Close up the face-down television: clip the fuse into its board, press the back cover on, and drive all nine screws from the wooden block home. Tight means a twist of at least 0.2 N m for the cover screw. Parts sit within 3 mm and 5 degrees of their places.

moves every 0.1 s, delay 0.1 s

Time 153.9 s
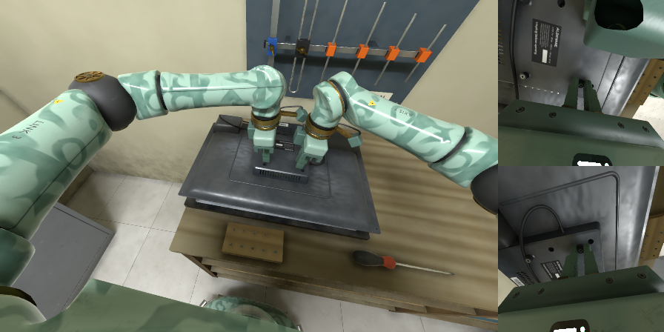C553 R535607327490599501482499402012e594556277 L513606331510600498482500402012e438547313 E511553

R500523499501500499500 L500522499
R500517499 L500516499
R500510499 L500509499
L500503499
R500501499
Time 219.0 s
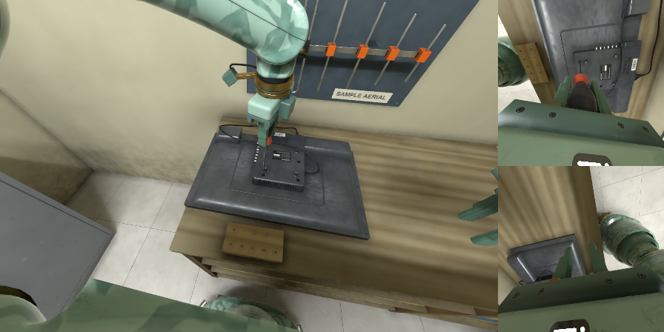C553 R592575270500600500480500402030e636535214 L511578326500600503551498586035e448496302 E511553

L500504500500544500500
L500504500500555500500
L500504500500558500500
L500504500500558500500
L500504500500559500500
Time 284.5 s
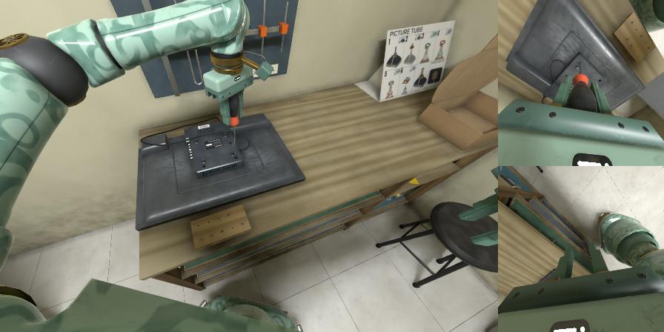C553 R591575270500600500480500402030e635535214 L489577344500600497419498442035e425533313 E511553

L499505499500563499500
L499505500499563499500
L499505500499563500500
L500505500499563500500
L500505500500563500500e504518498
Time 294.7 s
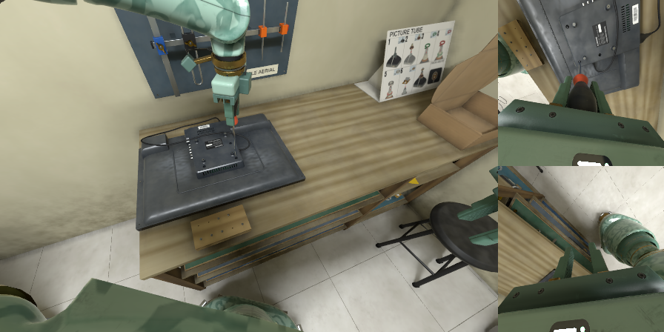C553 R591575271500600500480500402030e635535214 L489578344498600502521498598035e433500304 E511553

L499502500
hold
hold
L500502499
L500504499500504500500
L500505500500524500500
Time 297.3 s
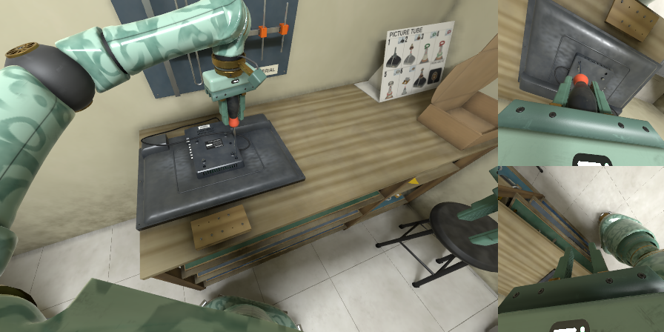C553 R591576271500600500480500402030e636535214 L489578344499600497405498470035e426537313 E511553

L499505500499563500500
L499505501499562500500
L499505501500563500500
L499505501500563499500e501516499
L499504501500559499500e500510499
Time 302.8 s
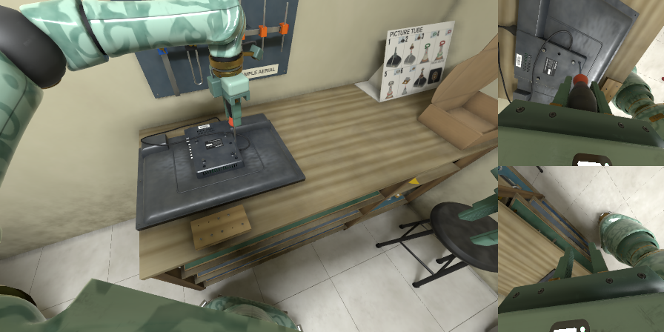C553 R591575270500600500480500402030e636535214 L489578344503600499527498404035e423526312 E511553

L499505500500563500500
L499505500500562499500
L499505500500563499500
L499505500500563500500
L499505500500563500500
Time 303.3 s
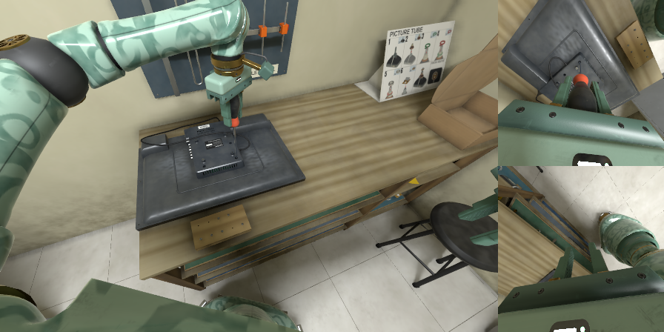C553 R591575270500600500480500402030e636535214 L489578344500600497426498433035e426534313 E511553

L499505500500563500500
L499505500499563499500
L499505500499563499500
L499505500500563500500
L500505500500564500500
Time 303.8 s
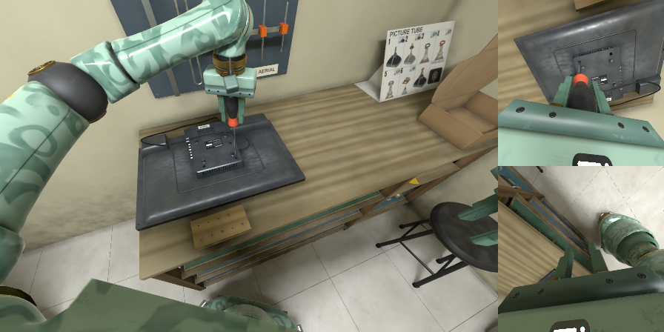C553 R591575270500600500480500402030e635535214 L489578344497600499407498536035e428543313 E511553

L499505501499563500500e502512498
L499504501499559500500e499506498
L499500500500538500500e497499499
L499496500500512500500
L499495500500479500500
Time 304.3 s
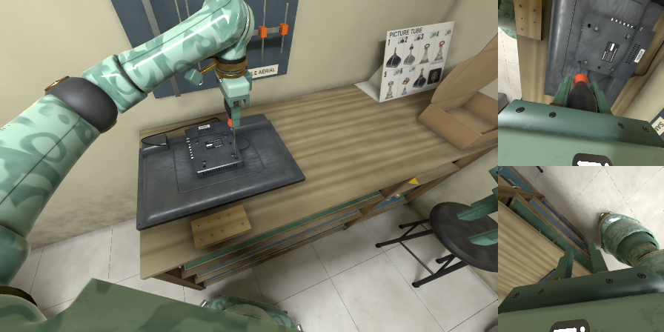C553 R592576271500600500480500402030e636535214 L489579345497600501468498595035e428545312 E511553

L500496499500454500500
L500498499500442500500
L500499499500439500500
L500499499500438500500
L500499499500438500500
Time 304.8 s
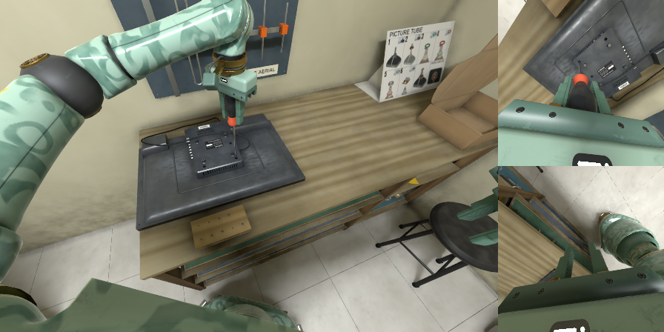C553 R591576271500600500480500402030e636535214 L489578344497600498407498537035e426535313 E511553

L500499499500438500500e497486499
L500499499500438501500
L500499499500439501500
L501499499500439500500
L501499499501439500500
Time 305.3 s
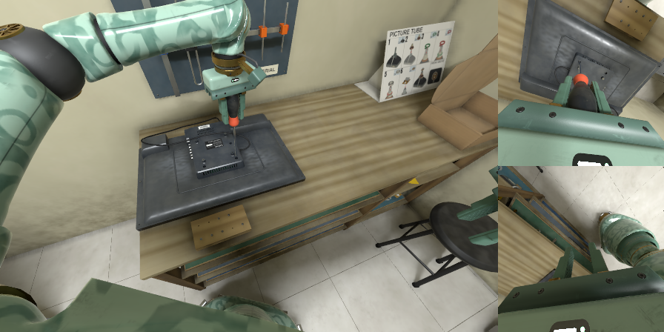C553 R591576271500600500480500402030e635535214 L489578344500600497426498432035e425526312 E511553

L500499500500439500500
L500499500500439500500
L500499500500439500500
L500499500500439500500
L500499500500439500500
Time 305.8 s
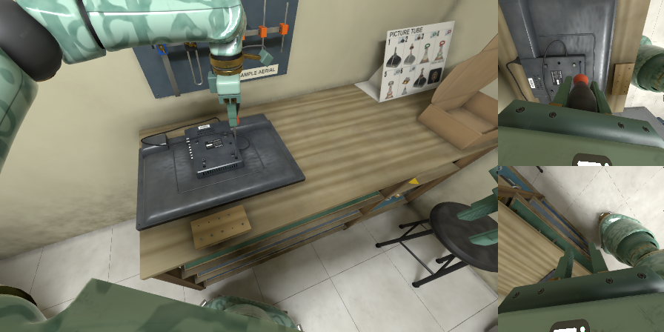C553 R591576271500600500480500402030e636535214 L489578344503600499528498404035e424518310 E511553

L500499499500439500500e504478495
L500499499500439500500
L500498500500440500500
L499498500500439500500
L499499500500438500500e505488496
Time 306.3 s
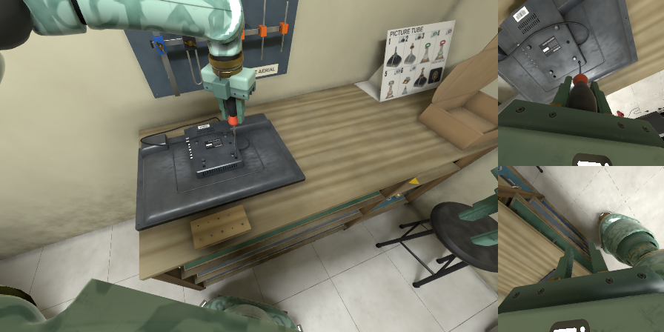C553 R591575270500600500480500402030e636535214 L489577344503600502598498481035e427507307 E511553

L499499500500438500500e503496499
L499500500500439500500e504496499
L499500499500440500500e504496499
L500499499500439500500
L499499499500442500500
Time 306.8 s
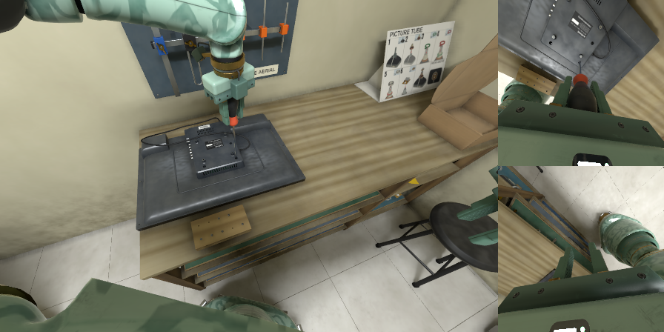C553 R591576271500600500480500402030e636535214 L489578344500600503561498579035e429504306 E511553

L500499500501463500500
L499500499501486500500
L499502499
L500502500
L500502499499500500500
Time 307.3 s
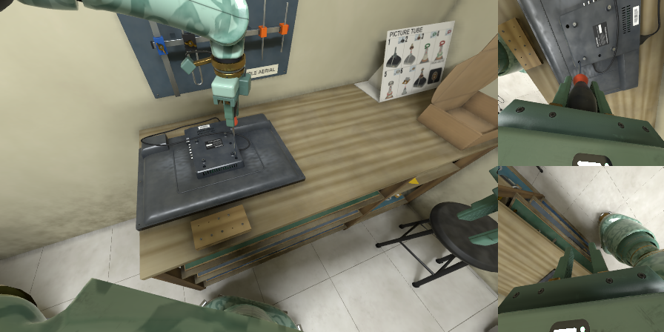C553 R591576271500600500480500402030e636535214 L489578344499600503521497598035e432501305 E511553

hold
L500502499
hold
L500501499
L500499500
L500497500
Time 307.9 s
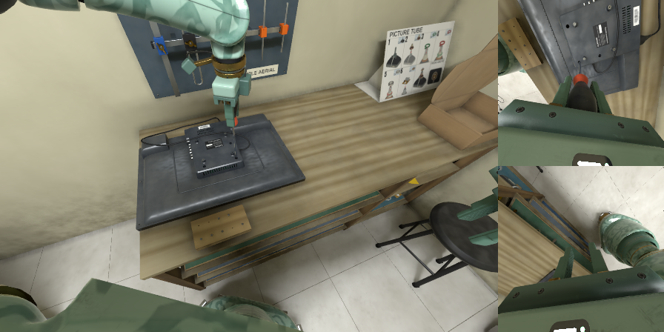C553 R591576271500600500480500402030e635535214 L489578345498600503520498598035e432501305 E511553

hold
L500499498
L500502498
L500503499
hold
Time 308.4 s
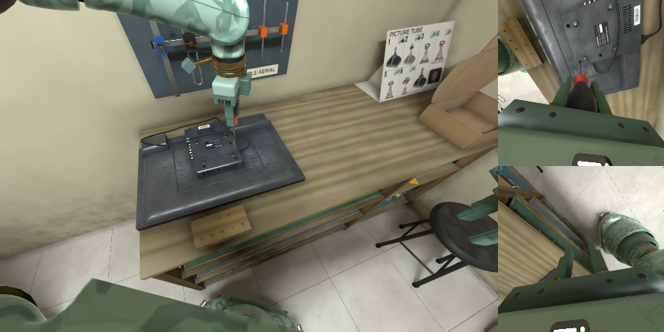C553 R591575271500600500480500402030e636535214 L489579344499600502521498598035e432502305 E511553

hold
L500502499
L500504500500504500500
L500505500500523500500
L500505500500544500500
L499505500500556499500
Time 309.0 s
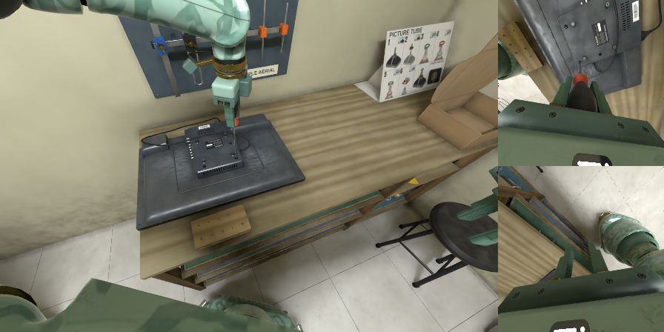C553 R591576271500600500480500402030e635536215 L489579345498600503541498591035e430504307 E511553

L499505500499559499500
L500505500500558499500
L500505500500558500500
L500505500500560500500
L500505500500559499500
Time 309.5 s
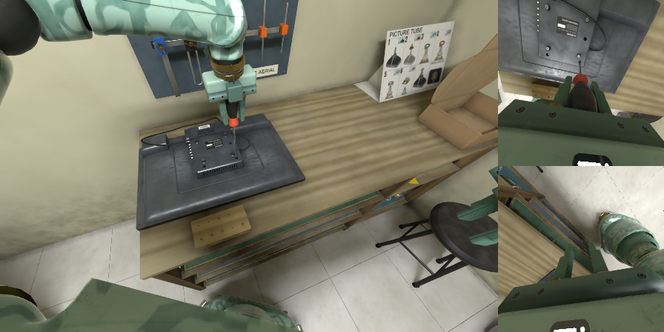C553 R591576271500600500480500402030e635535214 L489579344501600502599498512035e425515310 E511553

L500505500500558499500
L500505500500559499500
L500505500500560500500
L500505500500560499500
L499505499500559499500
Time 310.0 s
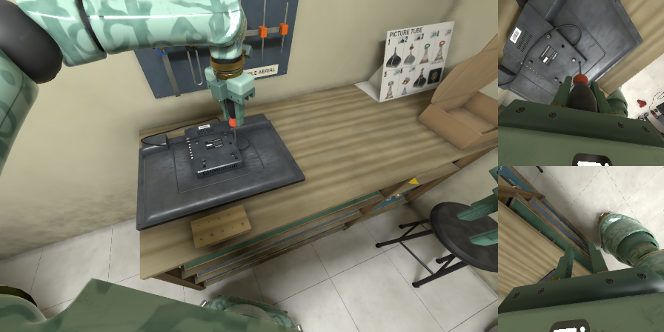C553 R591576271500600500480500402030e636535214 L489579344502600500561498421035e424524311 E511553

L499505499500559499500
L499505500499559500500
L499505500499559500500
L499505499500559499500
L499506499500559499500
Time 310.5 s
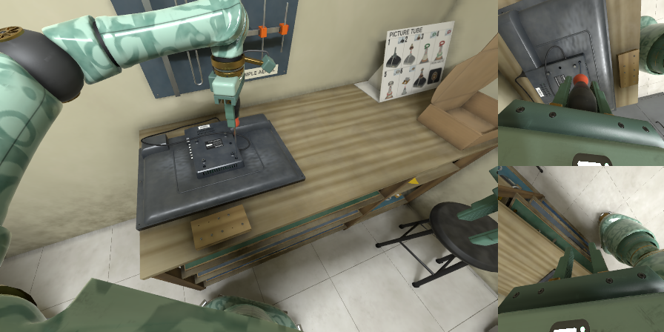C553 R591576271500600500480500402030e635535214 L489579344501600497463498407035e424532312 E511553

L499506500500560500500
L500506500499559500500
L499506500499559500500
L499506500499557499500
L499506500500537499500
